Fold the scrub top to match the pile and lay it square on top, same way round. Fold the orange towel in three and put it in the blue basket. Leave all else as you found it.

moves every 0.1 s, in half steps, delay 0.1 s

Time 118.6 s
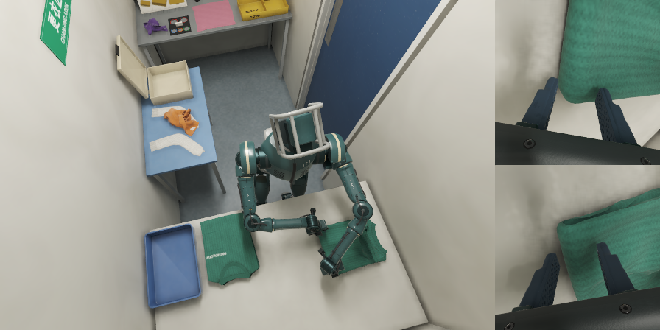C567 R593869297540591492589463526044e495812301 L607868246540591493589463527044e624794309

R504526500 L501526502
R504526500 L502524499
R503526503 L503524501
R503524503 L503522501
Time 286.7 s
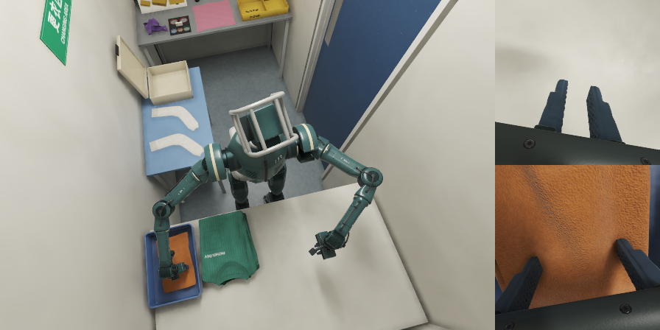C567 R393877247500600500594500535086e393785313 L575822268489599489479509597023e623758335

R500502500
hold
R500502500500500500504
R497502499
R496502500500500500504
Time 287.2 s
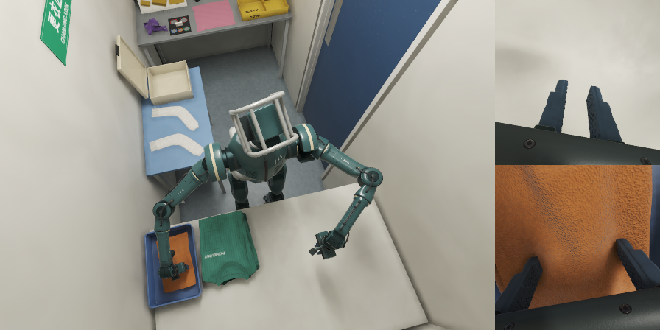C567 R393877247500600500594500535089e394786313 L575822268489599489479509597023e623758335

R495502498
R495502498500500500505
R495502498
hold
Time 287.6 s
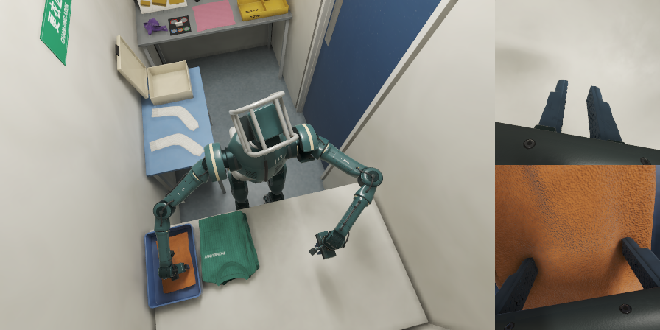C567 R393877246500600500594500535097e394786312 L575822268489599489479509597023e623758335

R496502500
hold
hold
hold
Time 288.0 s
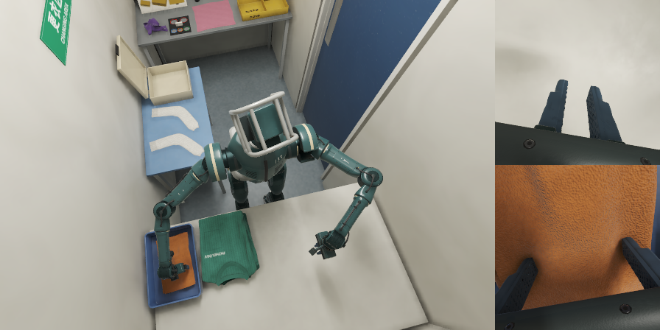C567 R392877246500600500594500535097e394786312 L575822268489599489479509597023e623758335

R498468501e486476508
R500434500e475458513
R499412498497500499500
R501414497495502498503
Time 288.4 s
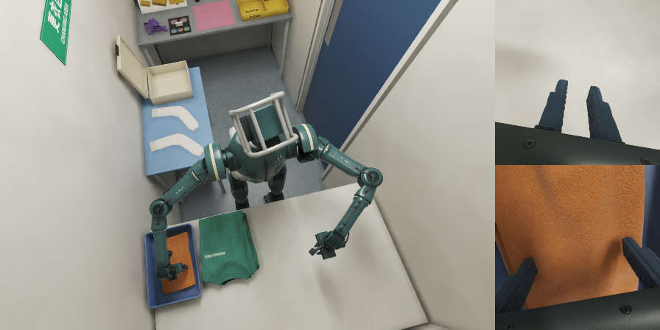C567 R392868246500600500594500535098e391782314 L575822268489599489479509597023e623758335

R499414494493504499500
R502414490490504498500
R501414487490504498500
R501416487490504498503
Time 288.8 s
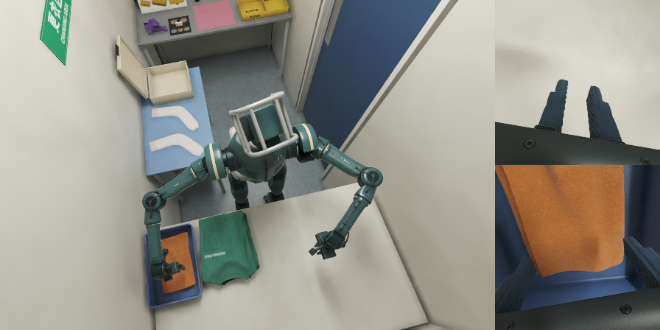C567 R392850244501600493595501533101e386774319 L575822268489599489479508597023e623758335

R502416486490504498500
R502416486489504496500
R504416485489504496500
R506418484490502498504
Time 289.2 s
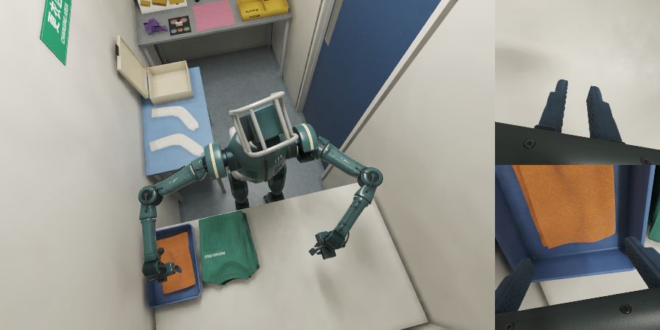C567 R392832242503599486596501529104e383769323 L575822268489599489479509597023e623758335

R509416485490502498500
R511416484489504496500
R513416485489504496500
R515418485490504498500
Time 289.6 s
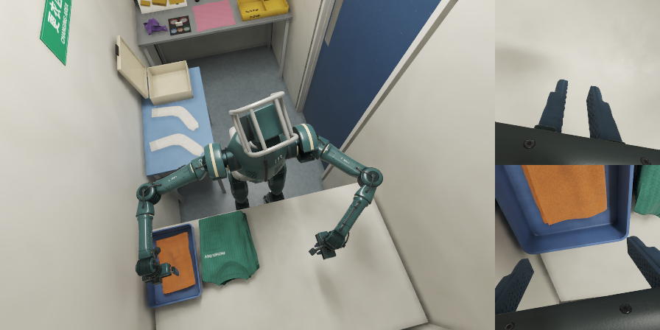C567 R394815238505597478596501527108e382766325 L575822268489599489479509597023e623758335

R517418484490504498500
R517424484492502497500
R510450489495502498500
hold
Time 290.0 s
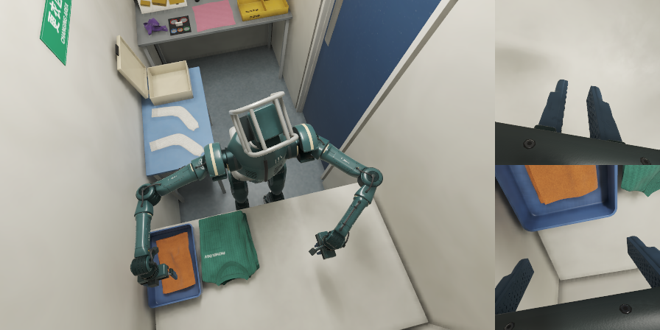C567 R398798235506596472597501525108e382764323 L575822268489599489479509597023e623758335

hold
hold
hold
R531488510497500499500 L502492510499500498511
R561476523495500498500 L504482520498500496522
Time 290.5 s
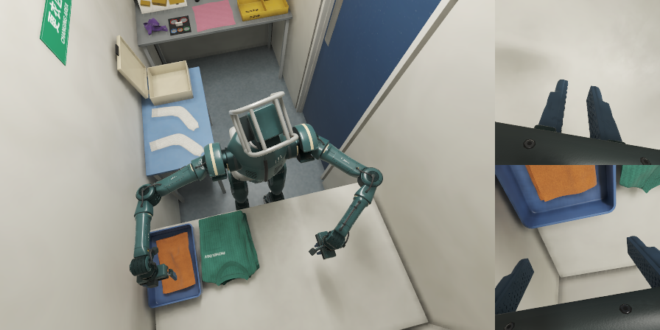C567 R398798235506596472597501525108e383763323 L575822268489599489479509597023e623758335

R576468530493500499500 L506476528498500495500
R575468530 L507478530498500495524
R575470530495500498500 L506478528498498495500
R575474530495500498500 L504478529498498495516
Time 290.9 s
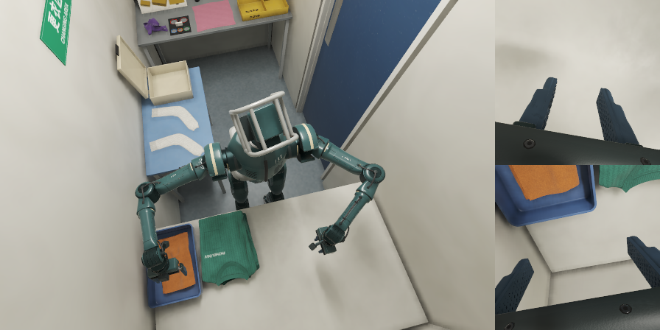C567 R412792240507594468597501524108e382763325 L576818273492599487479511597051e626756339

R574474533495500498500e500490500 L505476531498500495500e506492513
R574474535495498498500 L504476533498500496512e512486523
R573474536495498498500 L506476533497498497500
R573476536496500500500 L505476535496498495513
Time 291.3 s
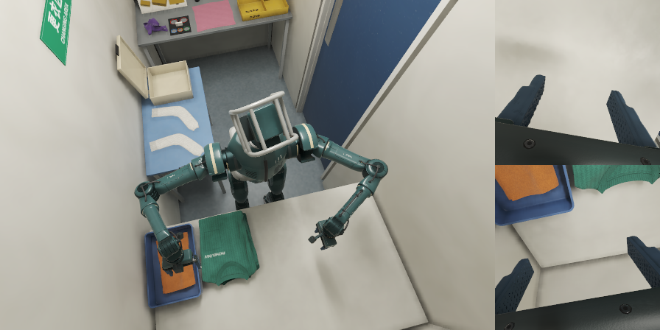C567 R427786247508593464597501525108e382761325 L577814280496599485479513597076e629753344

R573476536495500498500 L505476535497500493500
R572478538495500498500 L505476537497500493513
R571478541495500498500 L504474540498500495500
R571478543493500499500 L503474540498500495512
